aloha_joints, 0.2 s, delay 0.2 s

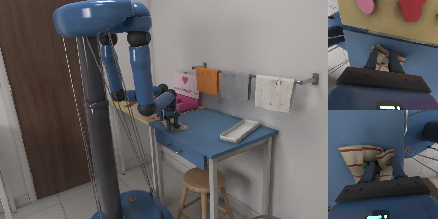R joints -34 -3 98 0 -95 -56, 356 -28 804, 0 1 -100, -100 0 0, 44. L joints -9 -3 98 1 -98 -81, 404 160 806, -4 -1 -100, 100 0 -4, 32. Torso joints 737. Base. Camera -519 -1444 1431, 48 83 -29, 85 -52 -7
[-0.160, -0.049, 1.712, 0.014, -1.706, -1.408, 0.34, -0.593, -0.061, 1.717, 0.008, -1.657, -0.979, 0.47, 0.737, 0.000, 0.000, 0.000]

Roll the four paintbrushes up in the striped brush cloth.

[-0.160, -0.036, 1.690, 0.011, -1.691, -1.408, 0.56, -0.583, -0.049, 1.694, 0.009, -1.651, -0.989, 0.57, 0.736, 0.000, 0.000, 0.000]
